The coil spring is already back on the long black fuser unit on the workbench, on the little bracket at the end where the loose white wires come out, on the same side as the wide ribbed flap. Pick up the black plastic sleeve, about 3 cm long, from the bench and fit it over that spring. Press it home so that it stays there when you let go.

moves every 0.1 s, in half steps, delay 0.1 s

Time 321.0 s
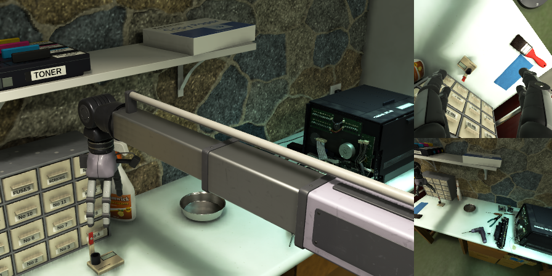C522 R438656527500600500494500400126t518426647i518574647m482574647r482426647e455594509

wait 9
R502500504
R513500516500508500500t500506500i500494500m500494500r500506500
R528500535502516499500t500512500i500489500m500489500r500511500
R550500560503526501500t500511500i500489500m500489500r500511500
R566500578503536501500t500509499i500490499m500490499r500510499
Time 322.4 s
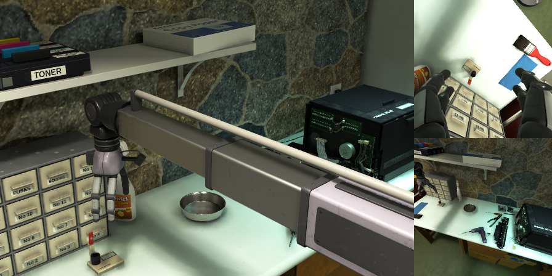C522 R444656535500600501482501402110t518437647i518563647m482563647r482437647e460594515

R580500587503542501500t500506500i500489500m500489500r500511500
R588500594504544500500t500505500i500489500m500489500r500511500
R594500593504544500500t500505500i500488500m500488500r500512500
R595500590504544500500t500507500i500489497m500489497r500511497
R598500587504544500500t500508500i500489492m500489492r500511492
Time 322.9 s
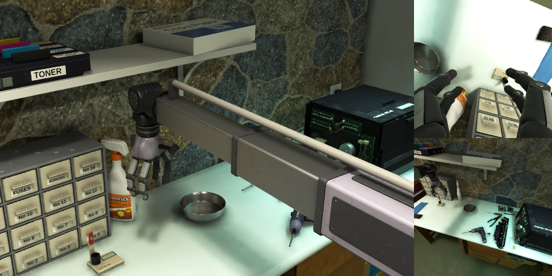C522 R471656562501600505441504420079t518449647i518544645m482544645r482457645e481594536

R597500582504544500500t500508500i500487486m500487486r500513486
R600500578504544500500t500509496i500488487m500488487r500512487
R606500577505544502500t500509493i500489492m500489492r500511492
R606500573505542502500t500509489i500490497m500490497r500510497
R607500570504542500500t500512487i500490499m500490499r500510499
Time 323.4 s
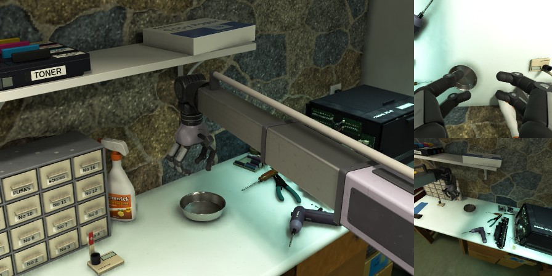C522 R496655581501600508415505447048t518462639i518527631m482527631r482473631e505594554

R613500569504544500500t500510492i500495500m500495500r500505500
R613500565504542503500t500508496i500495500m500495500r500505500
R615500559504542503500t500506499i500496500m500496500r500504500
R618498557504542500500t500505500
R619498555504542500500t500507500
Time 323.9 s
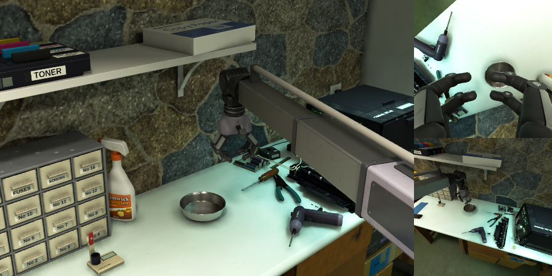C522 R527655599504599510401505485026t518476631i518518631m482518631r482482631e532594569

R617498551505542502500t500506500
R621500549505542502500t500501500i500499500m500499500r500501500
R620500543504540500500t500503498i500493497m500493497r500507497
R622500539504542500500t500502500i500500501m500500501r500500501
R621498536505540502500t500502500i500502501m500502501r500498501
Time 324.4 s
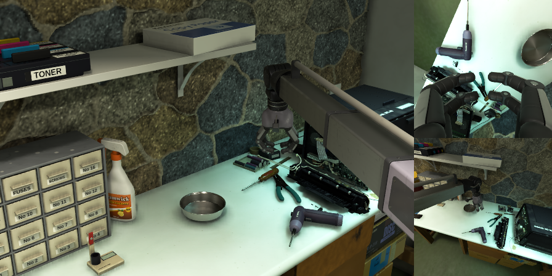C522 R561655612507599512403503525016t518482630i518514629m482514629r482486629e560594580

R621498531505538502500
R616498527504536500500
R597498521504532500500
R579498517504526500500
R556498511503518501500
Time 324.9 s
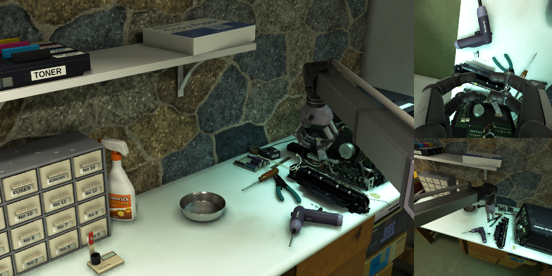C522 R589655619510599514416501554019t518483630i518518631m482518631r482482631e585594586

R539498506502512499500
R517500502
R504500500500502500500
hold
hold
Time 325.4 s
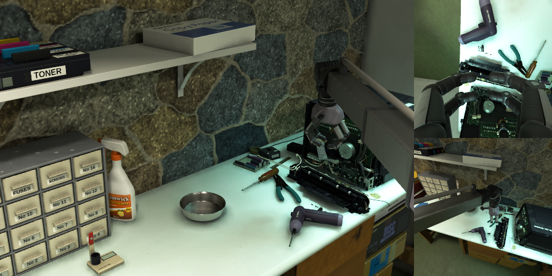C522 R595655620510599514419500559019t518483630i518518631m482518631r482482631e589594587

R493500495
R486500491
hold
R496500497
hold
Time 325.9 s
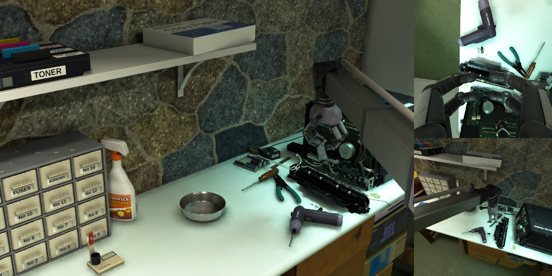C522 R593655619510598514419500559019t518483630i518518631m482518631r482482631e587594585

R500500500
hold
R500506500
R500516500e500516500
R500526500e500526500
R500536500e500536500
R500544500e500542500
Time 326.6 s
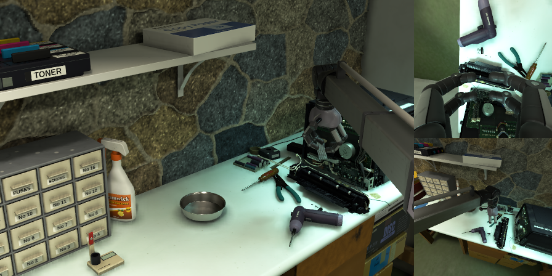C522 R593659619510599514419500559019t518483630i518518631m482518631r482482631e587599585

R500552500e501544502
R500556500e502544504
R500556500e502542504
R500558500e501544502
R500556500e501542502
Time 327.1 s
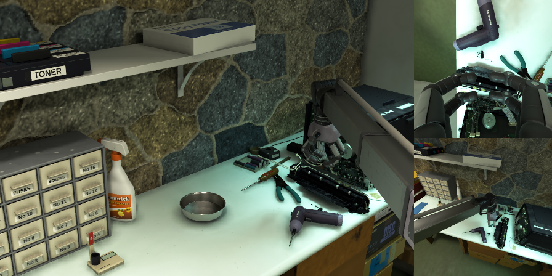C522 R593671619510599513419500559019t518483630i518518631m482518631r482482631e588612586

R500556500e500544500
R500554500e500542500
R500558500e500544500
R500558500e501544502
R500556500e500544500
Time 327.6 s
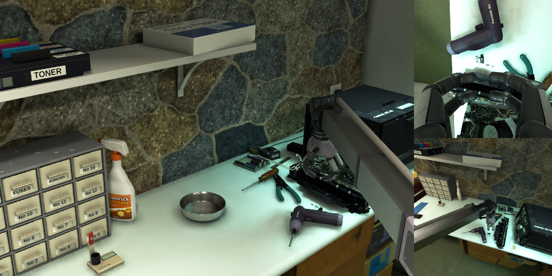C522 R593684619510599513419500559019t518483630i518518631m482518631r482482631e588624586

R500558500e500544500
R500554500e498544501
R500556500e500544500
R500556500e500542500
R500556500e500544500
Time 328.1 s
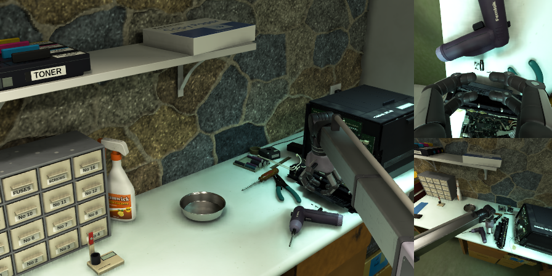C522 R593696619510599513419500559019t518483630i518518631m482518631r482482631e588637586

R500556500e500544500
R500554500e500542500
R500546500e497544499
R500534500e496536497
R500518500e497518499
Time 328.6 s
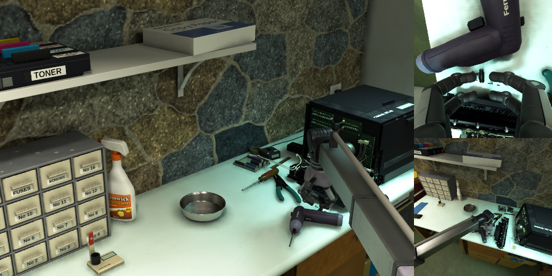C522 R593709619510599514419500559019t518483630i518518631m482518631r482482631e588649585

hold
hold
R502500504
R503500505
hold
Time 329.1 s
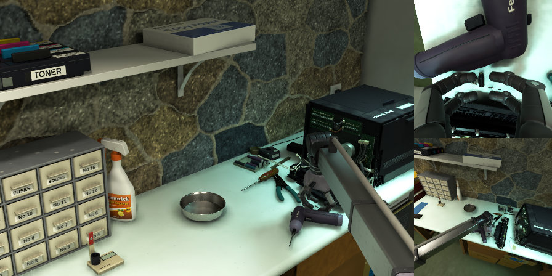C522 R593710620510598514419500559019t518483630i518518631m482518631r482482631e588649586

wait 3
R500500500
R500502500
R500504500
R500506500
R500508500
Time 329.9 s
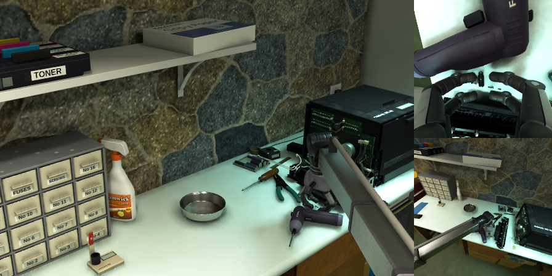C522 R593711620510599514419500559019t518483630i518518631m482518631r482482631e588650586

R500508500
R500508500
R500508500
R500510500
R500510500
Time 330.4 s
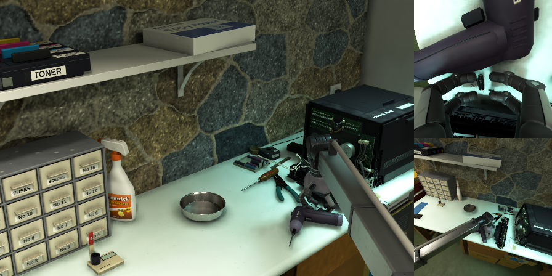C522 R593713620510599514419500559019t518483630i518518631m482518631r482482631e588653586

R500510500
R500508500
R500498500e500498500
hold
hold
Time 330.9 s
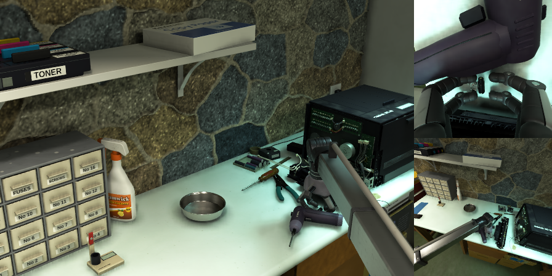C522 R593714620510599514419500559018t518483630i518517630m482518631r482482631e588653586

hold
hold
R504500503
R505500504
hold
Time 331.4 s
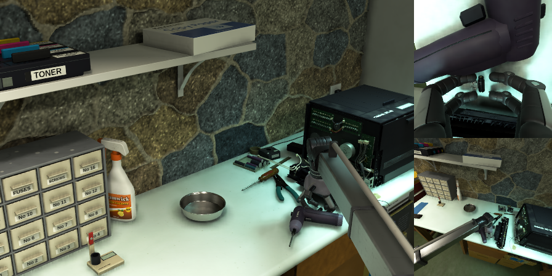C522 R594714620510599514419500559019t518483630i518518631m482518631r482482631e588653587

R501500502
hold
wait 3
R500502500
R500504500
R500506500
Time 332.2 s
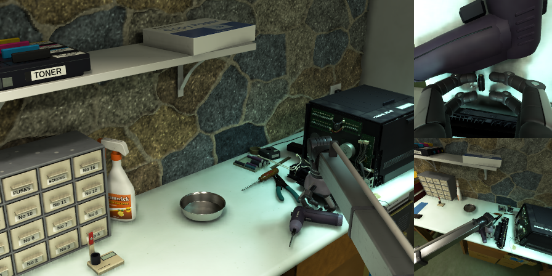C522 R594714620510598514419500559018t518483630i518517630m482518631r482482631e588654587

R500500500
hold
hold
Rt500499502
Rt500499501
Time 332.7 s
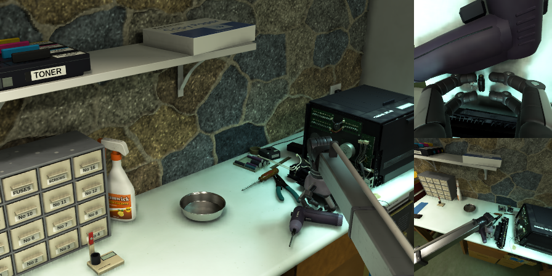C522 R594714620510599514419500559018t518483630i518517630m482518631r482482631e589654587

Ri500501501
R501500502
R502500504t500504501i500496501m500495500r500505500
hold
Rt500504500i500495500m500495500r500505500
Rt500503500i500495500m500495500r500505500
Rt500503500i500495500m500495500r500505500
Rt500498501i500500501m500495500r500505500
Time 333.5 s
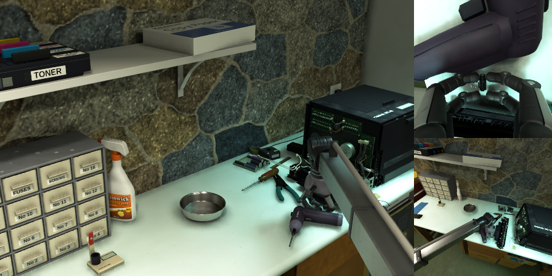C522 R594714621510599514419500559007t518488630i518511630m482511631r482489631e589654587

R500500500t500497500i500501500m500495499r500506499
Rt500500499i500498500m500499499r500502499
Rt500503499i500496498m500497497r500503497
Ri500495498
R500498500505500497500t500503499
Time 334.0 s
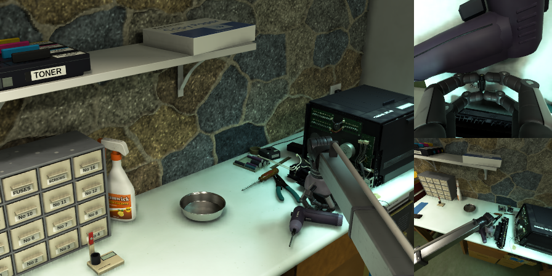C522 R594714621510599514419500559006t518488630i518510630m482507630r482494630e589654587

R500492500513500491500m500498499r500502499
R499488498519500485500i500497499m500498500r500501500
R499482498524500481500
R499478498526500480500
R499472498526500482500
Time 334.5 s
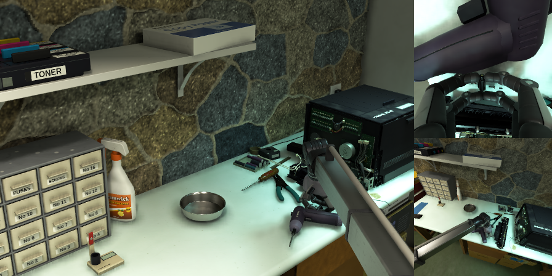C522 R595711621522593529419500559006t518488630i518510630m482507630r482493630e582654577

R496468497526500482500
R496466497526500482500
R499470498523500483500
R499476498518500486500
R499484498511500492500
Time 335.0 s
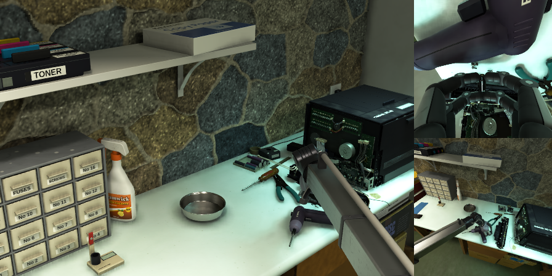C522 R595702621536580549419500559006t518488630i518510630m482507630r482493630e574654565

R500492500
hold
hold
hold
R493500499
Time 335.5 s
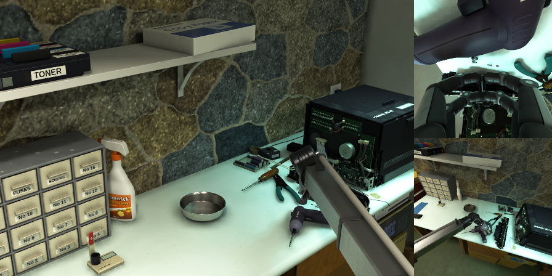C522 R594701621537577552419500559006t518488630i518510630m482507630r482493630e574653564

R484500499
R473500501
R464500501
R453500500
R445500499
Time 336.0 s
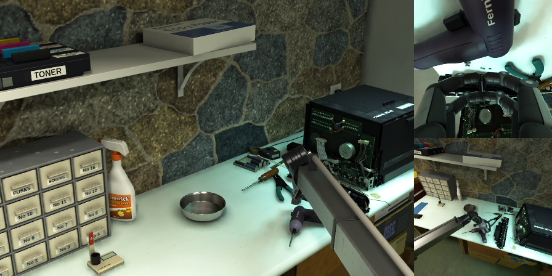C522 R586701621537577552419500559006t518488630i518510630m482507630r482493630e566653564

R438500499
R434500499
R432500500
R435502500
R437504501498500501500
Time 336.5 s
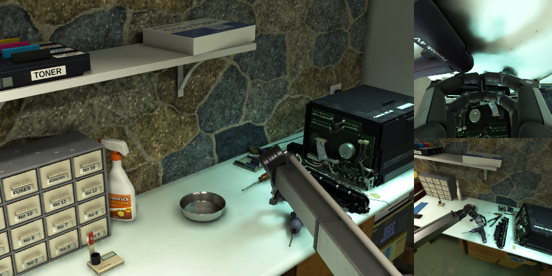C522 R566701621537577551419500559006t518488630i518510630m482507630r482493630e550653565

R444508500495498503500
R451516501490498507500
R460524501484500513500
R471530501479500516500
R481532503475500518500
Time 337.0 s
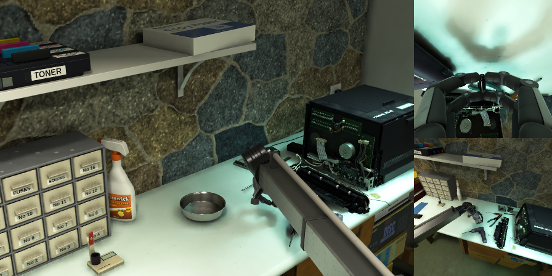C522 R555707620529587540419500559006t518488630i518510630m482507630r482493630e543653570

R493530504474500518500
R499526503474500520500
R501522502476500519500
R501516502479500516500
R503512501483500511500
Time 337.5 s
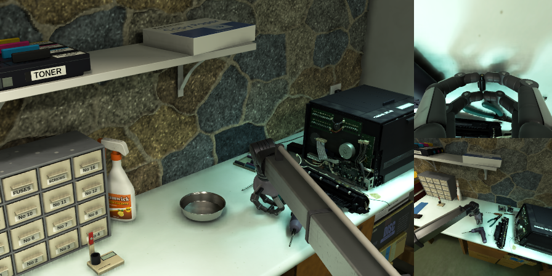C522 R554713620515597521419500559006t518488630i518510630m482507630r482493630e550653583

R503508501487500509500t500501499m500499499
R500504500492500506500t500501500i500499500m500499500r500501500
Rt500499500i500501500m500501500r500499500
Rt500499500i500502500r500498500
Rt500498500i500502500m500502500r500498500
Rt500497500i500503500m500503500r500497500
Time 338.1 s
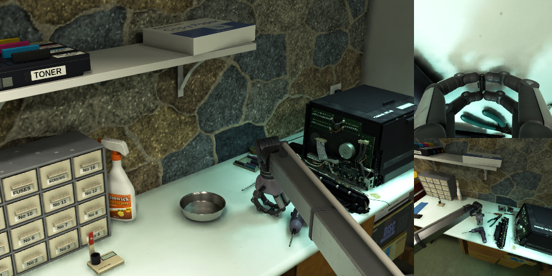C522 R554714620510598515419500559009t518487630i518511630m482508630r482492630e552654587

Rt500494500i500506500m500508500r500493500
Rt500491501i500510500m500510500r500490500
Rt500491501i500507500
Ri500503501
Rt500496501
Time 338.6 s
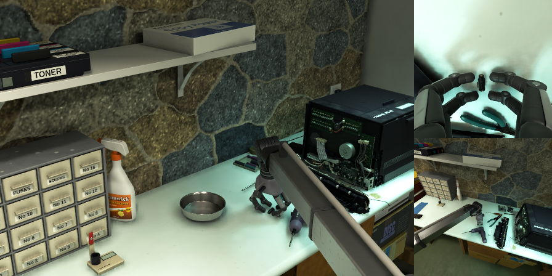C522 R554714620511598515419500559026t518478630i518520630m482518630r482482630e552654587

Rm500501500
Rt500499501
R498496496504500495500t500500501
R496494493511500492500t500503501
R492494489511500492500t500504499i500497499m500497499r500502499
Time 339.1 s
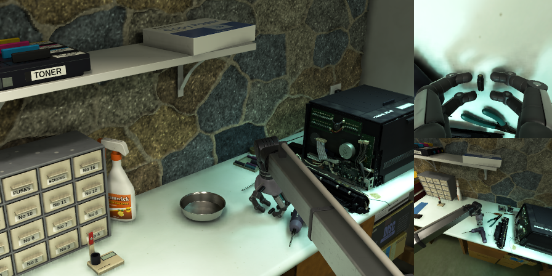C522 R554713620513597518419500559027t518477631i518520631m482519630r482481630e550653584

R489494483508500494500t500505499i500495498m500496499r500504499
R488498481t500502500i500501500m500501501r500499501
R486500482i500502501r500498501
R488502486497500504500m500503501
R492502489496500505500
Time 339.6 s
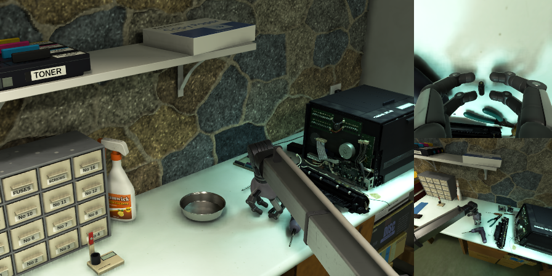C522 R551713615515597521419500559022t518480631i518519631m482519631r482481631e547654578

R496502493
hold
hold
hold
R500506500489500508500
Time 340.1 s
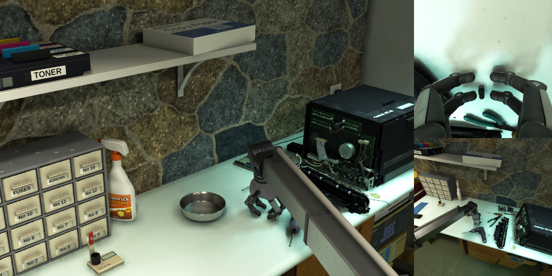C522 R550713614514597520419500559023t518480631i518519631m482520631r482481631e547654578

R503510501477500517500
R505508502474500518500
R504506500475500518500
R502502499485500510500i500501501
hold
